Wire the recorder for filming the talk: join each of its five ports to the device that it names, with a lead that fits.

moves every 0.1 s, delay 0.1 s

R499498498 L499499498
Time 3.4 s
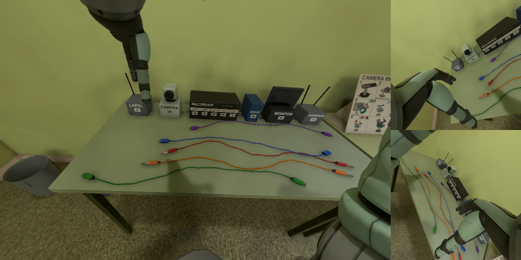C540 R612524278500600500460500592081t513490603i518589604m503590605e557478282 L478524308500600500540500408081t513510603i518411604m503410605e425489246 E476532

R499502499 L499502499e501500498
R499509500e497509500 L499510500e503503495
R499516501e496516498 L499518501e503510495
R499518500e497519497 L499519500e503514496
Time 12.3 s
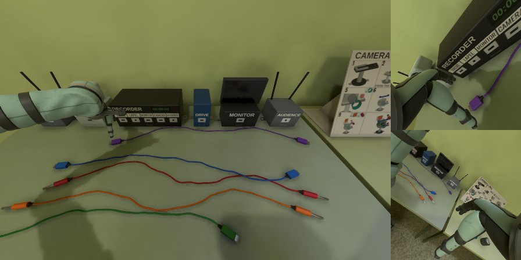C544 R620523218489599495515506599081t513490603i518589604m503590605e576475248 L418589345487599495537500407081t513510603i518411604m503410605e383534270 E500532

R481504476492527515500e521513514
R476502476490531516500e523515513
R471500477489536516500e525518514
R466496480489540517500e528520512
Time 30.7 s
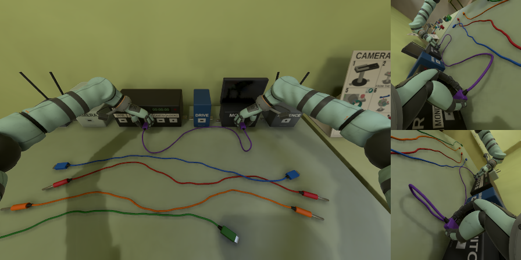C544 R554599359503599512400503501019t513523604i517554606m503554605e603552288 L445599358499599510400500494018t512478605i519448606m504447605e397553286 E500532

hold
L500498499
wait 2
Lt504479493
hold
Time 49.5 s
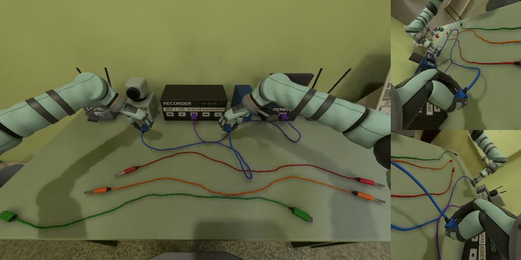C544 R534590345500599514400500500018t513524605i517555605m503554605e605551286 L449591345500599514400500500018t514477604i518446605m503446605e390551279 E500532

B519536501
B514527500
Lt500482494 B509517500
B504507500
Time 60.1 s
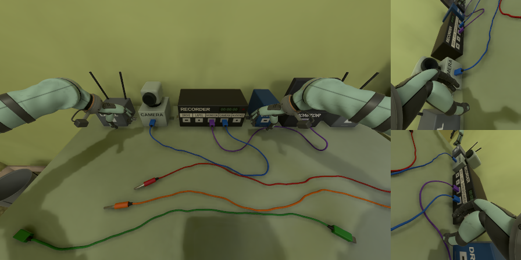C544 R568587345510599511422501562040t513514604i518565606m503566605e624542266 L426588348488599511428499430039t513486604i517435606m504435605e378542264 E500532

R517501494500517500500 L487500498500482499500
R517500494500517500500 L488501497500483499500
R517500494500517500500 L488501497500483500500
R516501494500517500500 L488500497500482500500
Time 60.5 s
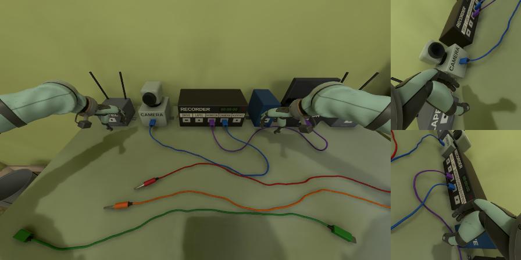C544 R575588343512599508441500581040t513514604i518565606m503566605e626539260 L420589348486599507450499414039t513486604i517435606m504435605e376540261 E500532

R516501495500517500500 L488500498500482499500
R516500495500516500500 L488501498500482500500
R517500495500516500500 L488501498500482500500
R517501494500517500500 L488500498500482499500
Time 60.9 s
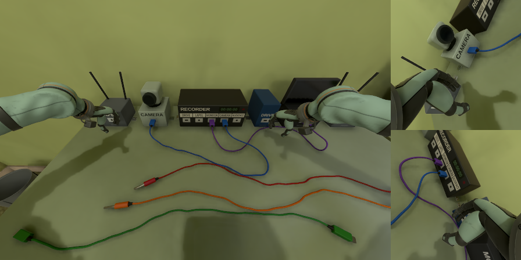C544 R582589341513599505461500592040t512514604i518565606m503566605e628538257 L415590347485599504472499404039t513486604i517435606m504435605e376540260 E500532

R516501494500517499500 L488500498500482499500e501496502
R515501495500517499500e500496498 L488501498500483500500
R516501495501517500500 L489501498500483500500
R516500495501517500500 L489501498500482500500
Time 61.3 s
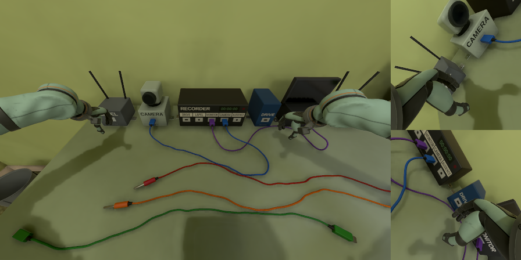C544 R589590339515599502486500599040t512514604i518565606m503566605e628536254 L409590346486599500499499400039t513486604i517435606m504435605e376538260 E500532

R516501494500517500500 L488501498500482501500
R515501495499516500500 L488500498500483500500
R515501495499516500500 L489501498500483500500
R513501496500514499500 L490501498500485500500
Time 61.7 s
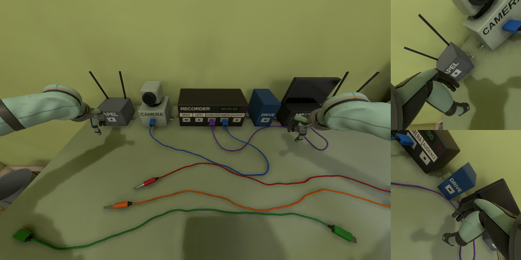C544 R596591337514599498512500599040t512514604i518565606m503566605e629535253 L404591346487599496527499404039t513486604i517435606m504435605e377538261 E500532

R510501496500511499500 L492500498500488500500
R505499497500506500500 L496499499500493501500
L499499499
hold
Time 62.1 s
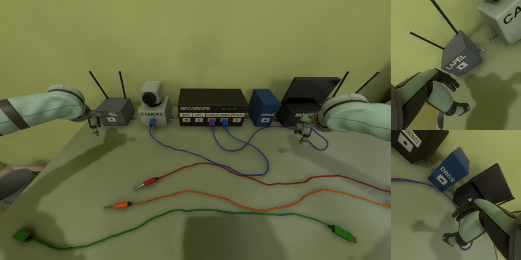C544 R601591336514599496529500596040t512514604i518565606m503566605e629535253 L401592345487599493544499410039t513486604i517435606m504435605e378538263 E500532

R500499499
hold
B497495500
B491487500
B484477500
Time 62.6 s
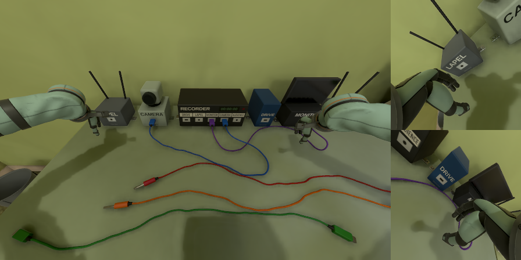C544 R601591335514599496528500596040t512514604i518565606m503566605e630535252 L401593345487599493544499410039t513486604i517435606m504435605e379538262 E500532

B479469500
B474462500
B469456500
B466451500
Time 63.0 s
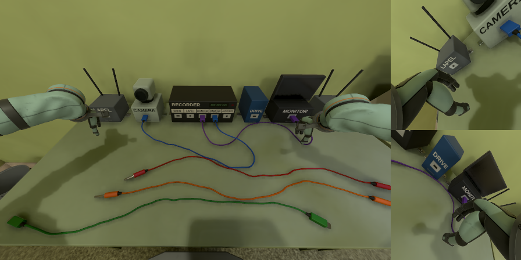C544 R601591335514599496528500596040t512514604i518565606m503566605e632535250 L401592345487599493544500410039t513486604i517435606m504435605e381538261 E500532

B465448500
B464447500
B464448500
B466450500
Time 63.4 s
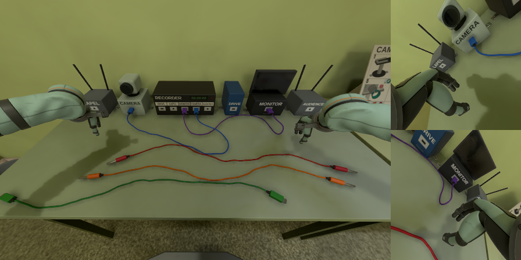C544 R601591336514599496528500596040t512514604i518565606m503566605e629535253 L401592345487599493544500410039t513486604i517435606m504435605e378538263 E500532

B469454500
B473460500
B477466500
B482474500
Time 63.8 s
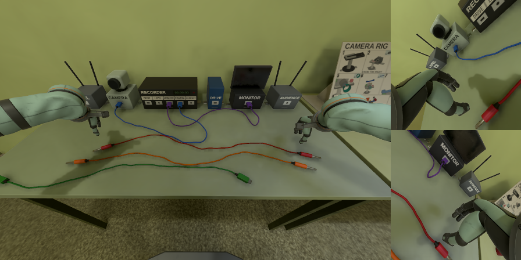C544 R600592336513599496528500596040t512514604i518565606m503566605e628535254 L400592346487599493544500410039t513486604i517435606m504435605e377538264 E500532

B488483500
hold
hold
hold
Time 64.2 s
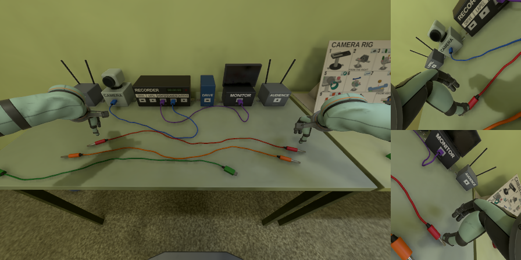C544 R600592336513599496528500596040t512514604i518565606m503566605e627536254 L400592346487599493544500410039t513486604i517435606m504435605e376538264 E500532

hold
hold
hold
hold
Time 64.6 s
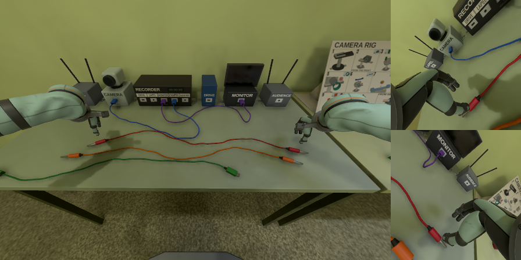C544 R601591335514599496528500596040t512514604i518565606m503566605e629535252 L401592345487599493544500410039t513486604i517435606m504435605e378538263 E500532

hold
hold
hold
R500506497500501500500t500501500i499497499m500499500 L497505497500499500500t499499500i500502500m500501500
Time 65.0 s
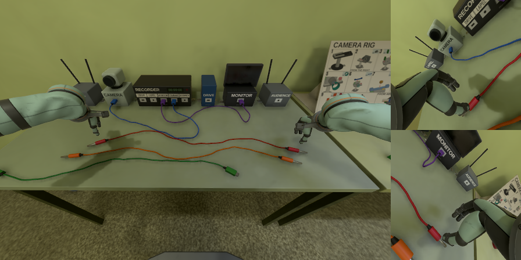C544 R601592336514599496528500596040t512514604i518565606m503566605e629535253 L401592345487599493544499410039t513486604i517435606m504435605e378538263 E500532

R500514495500502500500t500504500i499494499m500495500 L494513496t499495500i500506500m500505500
R500520495 L494519497501499500500
R500523496500501500500t500504500i500497500m500496500 L495522498t500498500i500502500m500501500
R499522497t500505500i500498500m500499500 L497522498500499500500t501490498i500506498m500503499
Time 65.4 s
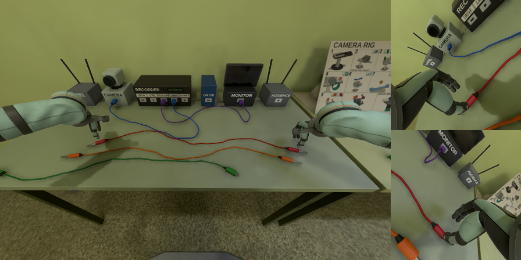C544 R601598335514599495530500595033t513516604i517561605m503562605e629537253 L399598345487599494545500411032t512483604i517439606m504438605e377540263 E500532

R500519498t500501500i500500501m500499500 L499519498t500499500i500502500m500501500
R500514499t500504500i500498500m500498500 L500514499t501492499i500507499m500503500
R500509499t501511497i500492498m500495499 L500509499t500503501i500498501m500500501
Rt500499500i500501500m500499500 L500504499
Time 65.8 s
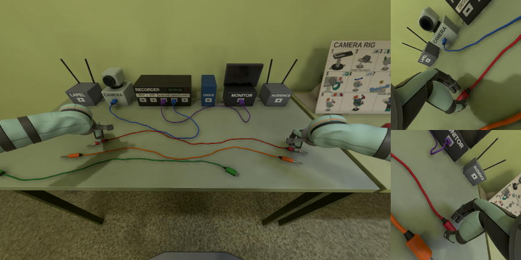C544 R601607334514599495531500595027t513520604i517559605m503560605e629541255 L398607344487599493546500411022t513477604i517444605m504441605e377544263 E500532

R500500499i500503500
Ri500505501m500502501
Rt500497501
hold
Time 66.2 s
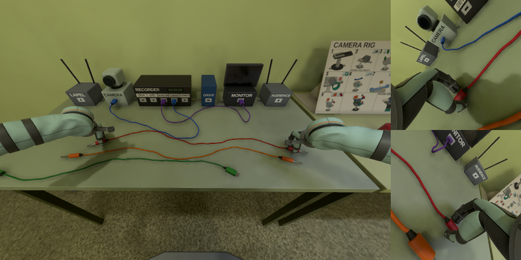C544 R601608334514599495531500595027t513520604i517560605m503559605e629541255 L398608344487599493546500411027t513481604i517441606m504440605e377544264 E500532

hold
R499498499t500506500i500495500m500495500 Lt500495500i500506500m500505500
hold
Rt500506500i500495500m500495500 Lt500495500i500506500m500506500
Rt500505500i500495500m500495500 Lt500496500i500506500m500506500
R500499499t500504500i500495500m500495500 L501499499t500496500i500506500m500506500
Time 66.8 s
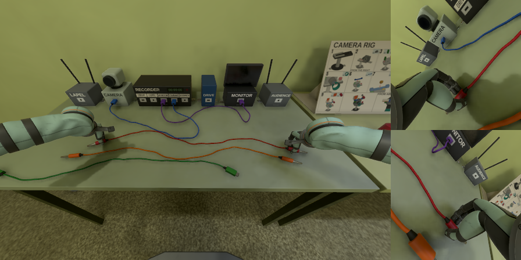C544 R600608334514599495531500595019t513524605i517556605m503555605e629541255 L398608344487599493546500411018t513476604i517446606m504445606e377544264 E500532

Rt500504500i500495500m500495500 L501500499t500496500i500506500m500506500
Rt500500499m500499500 Lt500501500i500501500m500506500
Rt500507498i500496499m500498499 Lt500495499i500505498m500502499
R500500499t501515495i500492497m500496498 Lt501487496i500509497m500503498
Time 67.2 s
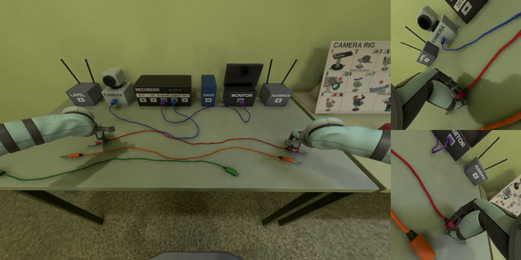C544 R600608334514599495531500595013t513526605i517552606m503551606e629541255 L398608345487599493546500411013t513475605i517450606m504450606e377544264 E500532

Rt502520493i500489495m500494497 Lt502479493i499513495m500504497
Lt502479492
Rt502519493i499489496m500493497 Li499514495m500506498
Lt502480493
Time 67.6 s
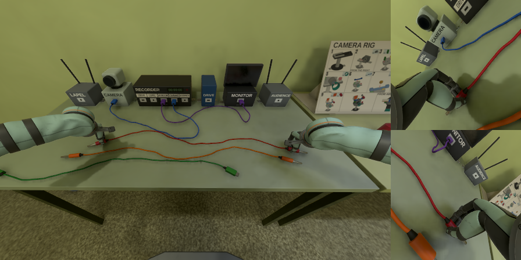C544 R600608334514599495531500595011t513528604i518551605m503551605e629541255 L398608345487599493546500411010t513473604i517451606m504451605e377544264 E500532

Li500514494m500506497
R499493500 L500494499
R499484500 L501483499500502500500
R497474499501496500500 L503472498501506500500
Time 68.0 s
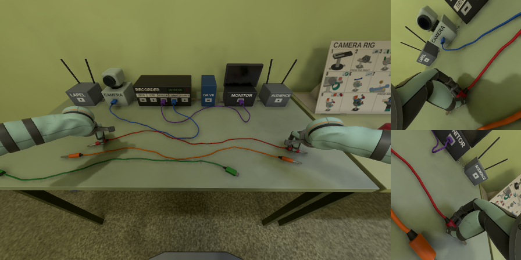C544 R600607334514599495531500595011t513528604i517551605m503551605e629541255 L398608344487599493546500411010t513474604i517451606m503451605e377544264 E500532

R493466499501490500500 L508466496500511499500
R491469499500486500500 L511470496500515500500
R490480500500484500500 L511482497500517500500
R490490502500484501500 L510490498500518500500
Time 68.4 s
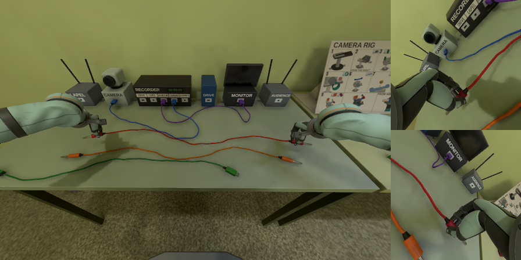C544 R598595334514599498518500598011t513528604i517551605m503551605e630536252 L401595344486599496531500405010t513474604i518451605m503451605e376539260 E500532

R490494502500484501500 L511494498500518500500
R490495501500483500500 L511495497500518499500
R490495499500483500500 L511496496500518499500
R491495499500484500500 L510496496500518500500
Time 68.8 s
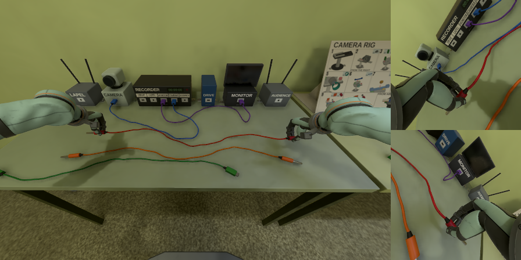C544 R593592335514599501492500600011t513528604i517551605m503551605e630535250 L406592343486599499504500400010t513474604i518451605m503451605e374538257 E500532

R491496500500484500500 L510496497500518500500
R490497501500483501500 L510497497500517500500
R490497501500483501500 L510497497500517499500
R490497501501483500500 L511497497500518499500
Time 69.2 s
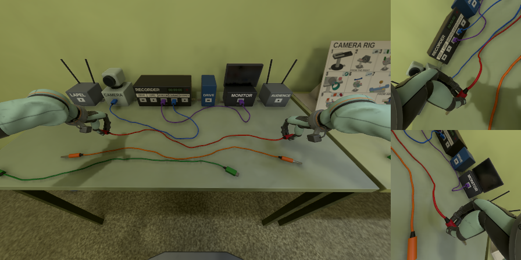C544 R589591336513599504467500594011t513528604i517551605m503551605e630536250 L411592342486599503476500403010t513474604i518451605m503451605e374538255 E500532

R491497500501483500500 L510497497500518500500e502499502
R491498500500484500500 L510497497500518500500
R490498500500484500500e497501508 L510497497500518500500
R490498500500483500500 L510498497500518500500
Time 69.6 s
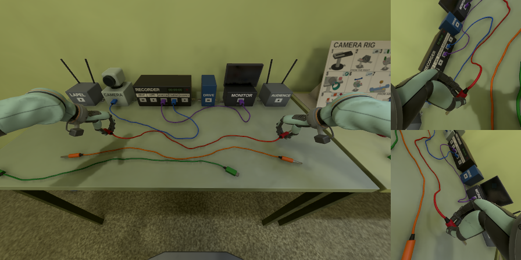C544 R584591337511599508444500583011t513528604i517551605m503551605e630537252 L416591342488599507450500413010t513474604i518451605m503451605e374537255 E500532

R490497501500483501500 L510498497500518500500
R491498501500483501500 L511498497500518500500
R491498500500483500500 L510498497500518500500
R491498500500483500500 L510498497500518499500
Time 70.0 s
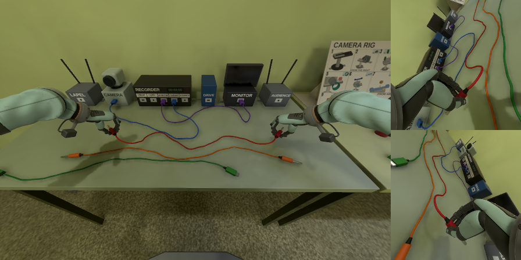C544 R580590337508599511424499565011t513528604i517551605m503551605e629538255 L421590341490599510428500430010t513474604i518451605m503451605e374539257 E500532

R491498500500483500500 L510498496500518499500
R491498500500484500500 L510498497500518500500
R490498500500484500500i500488495 L510499497500518500500
R490498501500483500500 L510498497500518500500
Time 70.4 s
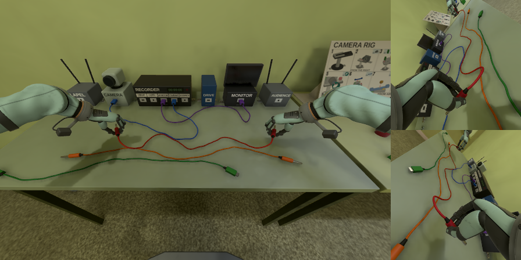C544 R575590338505599512409500541011t513528604i517551605m503551605e627542260 L426590340494599512410500456010t513474604i518451605m503451605e376543261 E500532

R491499501500483500500 L510498497500518500500
R491498500501484500500 L510498497500517500500
R491498500501484500500 L510499497500517500500m501505499
R492499500500486500500 L509499497500516500500
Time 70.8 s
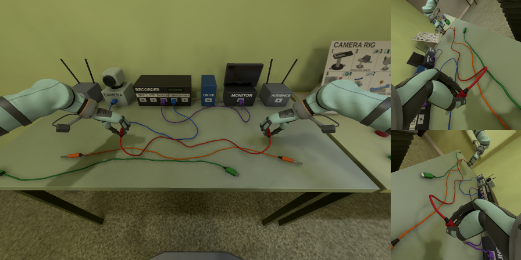C544 R571590339502599514402499519011t513528604i518551605m503551605e624544265 L430590339497599513402500479010t513474604i518451605m503451605e378545264 E500532

R493499500500489500500 L507498498500513500500e508502512
R495498500500492500500 L505498498500509500500
hold
hold
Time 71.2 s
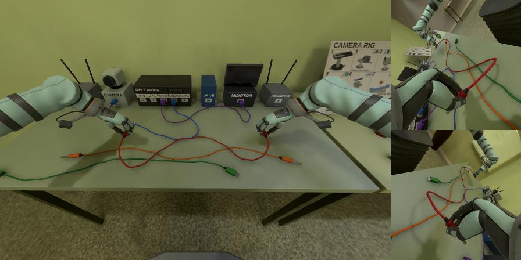C544 R568590339499599514400499501011t513528604i518550605m503551605e622546269 L433590338500599513400500499010t512474604i518451605m504451606e380546269 E500532

hold
hold
B502498500
B508492500
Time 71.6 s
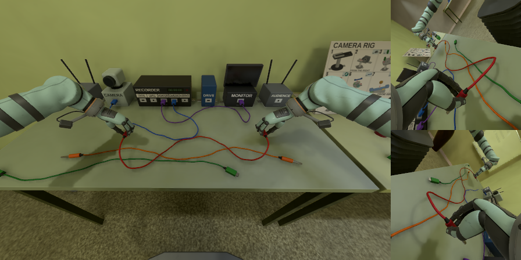C544 R568590339500599514400499500011t513528604i518550605m503551605e621546270 L433590339500599513400500500010t512474604i518451605m504451606e380546269 E500532

B516484500
B524476499
L505499502500500501500 B531469499
L504499501t503480493i499513495m500506497 B537464500
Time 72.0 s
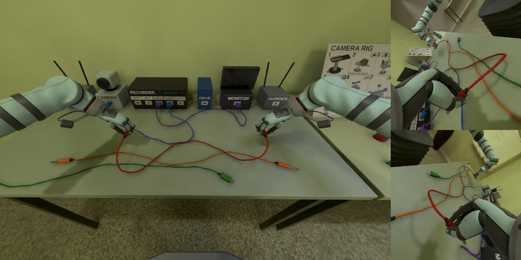C544 R569590340500599514400500501011t513528604i518550605m503551605e621547269 L434591339501599513400501499010t512474604i518451605m504451606e380547269 E500532

B541460500
B543457499
B544456499
B544456499
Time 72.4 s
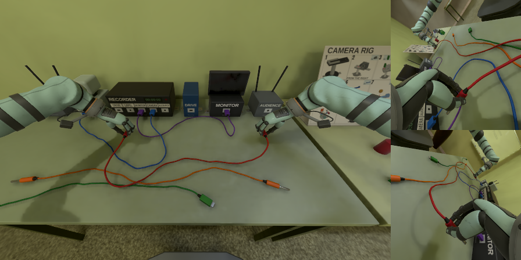C544 R568590339500599514400500501011t513528604i518550605m503551605e619547267 L433591339500599513400500500010t513474604i517451606m504451606e378546266 E500532

B542459499
B538463499
B533468499
B526474500
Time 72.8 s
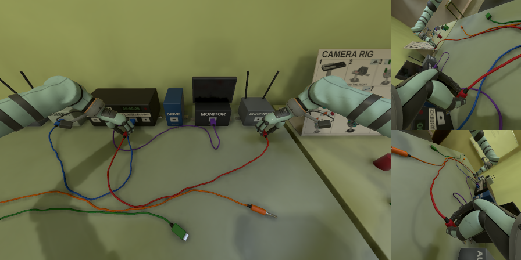C544 R568591339499599513400499500011t513528604i518551605m503551605e619546267 L433590338500599513400500499010t513474604i517451606m504451606e378546266 E500532

B518482500
B510490500
hold
hold
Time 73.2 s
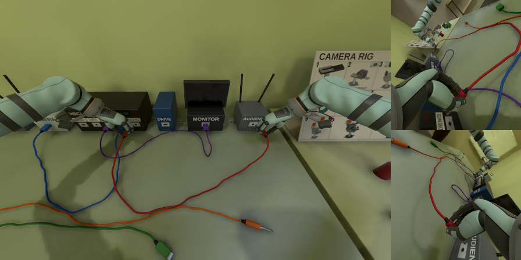C544 R568590339499599513400499501011t513528604i518551605m503551605e620546268 L433590338500599513400500499010t513474604i517451606m504451606e379546267 E500532

hold
hold
hold
hold
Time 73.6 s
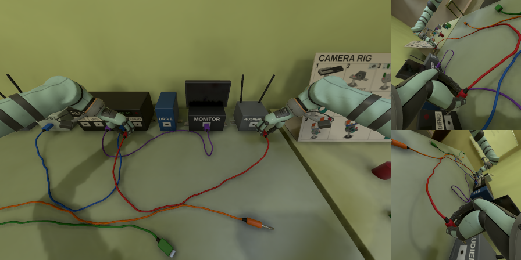C544 R568590339500599514400500501011t513528604i518550605m503551605e622546270 L433591339500599513400500500010t513474604i517451606m504451606e381546269 E500532

hold
hold
hold
hold
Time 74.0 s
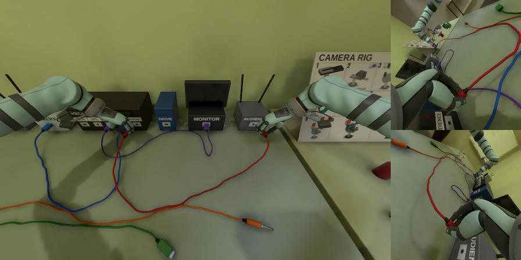C544 R568590339500599514400499500011t513528604i518550605m503551605e622546269 L433590338500599513400500499010t513474604i517451606m504451606e380546269 E500532

hold
R499506504 L501506504
R499514509500499500500 L501514509
R498518511 L501517512
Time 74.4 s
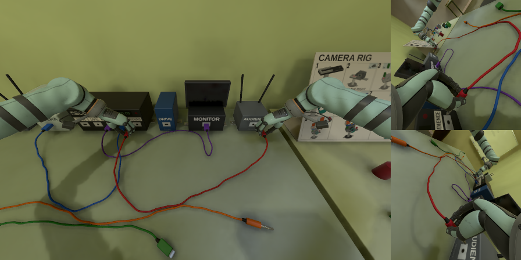C544 R568593341499599514400499500011t513528604i518550605m503551605e621547271 L433593340500599513400500499010t513474604i517451606m504451606e381547270 E500532

R498517512500499500500 L501517514
R499510512 L501511512t504480492
R500503510 L500503510
R500499505501500499500 L500499505
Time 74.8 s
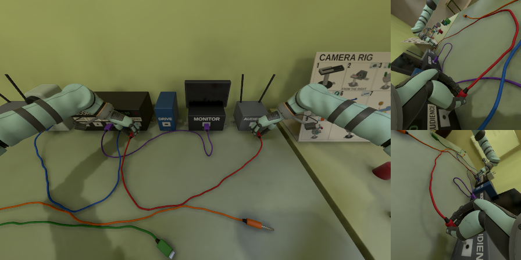C544 R567599346499599513400499499011t513528604i518551605m503551605e617552275 L434599346500599513400500500010t513473604i517451606m504451606e384552274 E500532

hold
hold
hold
R500499499 Lt501481493
R501499500 L500499500501502500500
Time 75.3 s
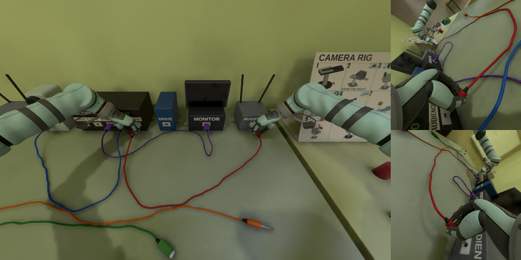C544 R567599348500599514400500499011t513528604i518550605m503551605e616553276 L434599347500599513400500499010t515473604i517450606m504451606e386553275 E500532

R501498501 L500498502502504501500
R500498503 L500498503
R500498504 L500498503
R500498504 L500498504
